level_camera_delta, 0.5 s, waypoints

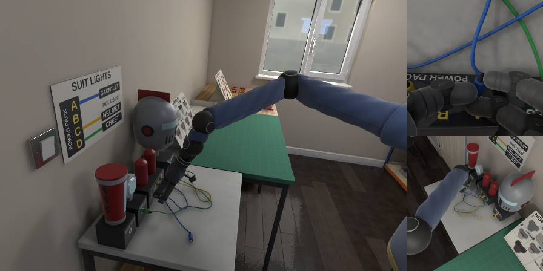R -131 655 827, -47 88 -3, -11 -9 -99, 0, tips 0 -10 158, 15 18 163, -15 0 158. Base. Camera 707, 3 41 91, 100 -8 0

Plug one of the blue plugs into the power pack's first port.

R500501501501500500501t500509494i500487493m500496498 B500500500
